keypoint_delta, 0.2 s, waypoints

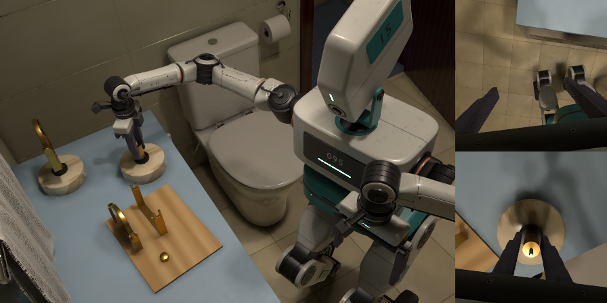R -407 1083 1085, 0 100 0, 16 0 99, 37. L 201 924 544, 0 100 0, -70 0 71, 128. Base. Camera 1928, -8 72 69, 99 11 0

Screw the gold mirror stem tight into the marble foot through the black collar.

R500500500511500536490500464 B500500500
